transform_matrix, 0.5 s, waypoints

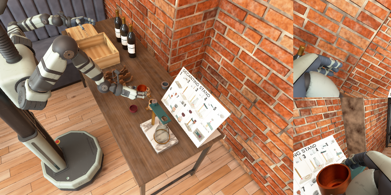R 562 -305 312, 83 21 -52, 27 -96 5, 50, tips 13 10 104, 20 72 106, 5 72 105, -8 36 47. L 485 271 421, 44 -88 -18, -90 -44 -2, 81, tips 13 10 103, 18 -89 104, 3 -89 105, -11 -90 102. Base. Camera 247 -919 1112, 31 54 -78, 87 -49 1
right matrix: 0.489 0.271 0.829 0.562 0.179 -0.962 0.208 -0.305 0.853 0.047 -0.519 0.312; gripper: 0.050; thumb: 0.013 0.010 0.104; index: 0.020 0.072 0.106; middle: 0.005 0.072 0.105; ring: -0.008 0.036 0.047
left matrix: 0.064 -0.896 0.439 0.485 -0.167 -0.444 -0.880 0.271 0.984 -0.017 -0.178 0.421; gripper: 0.081; thumb: 0.013 0.010 0.103; index: 0.018 -0.089 0.104; middle: 0.003 -0.089 0.105; ring: -0.011 -0.090 0.102
base: 0.000 0.000 0.000

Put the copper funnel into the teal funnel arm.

right matrix: 0.510 0.106 0.853 0.521 0.098 -0.993 0.065 -0.417 0.854 0.051 -0.517 0.327; gripper: 0.035; thumb: 0.014 0.024 0.103; index: 0.020 0.066 0.105; middle: 0.005 0.064 0.104; ring: -0.008 0.035 0.047
left matrix: 0.063 -0.896 0.440 0.485 -0.168 -0.444 -0.880 0.271 0.984 -0.018 -0.178 0.421
